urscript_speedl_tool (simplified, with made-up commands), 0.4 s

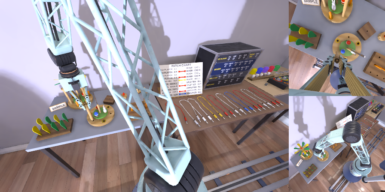R -394 533 537, 0 100 0, 85 0 52, 16. Base. Camera 722, 0 64 77, 100 0 0

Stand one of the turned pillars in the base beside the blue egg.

speedl(in_tool([0.000, 0.000, 0.051, -0.01, 0.00, 0.00]), a=5)
rq_move(242)
set_base([0.000, 0.000, 0.000])
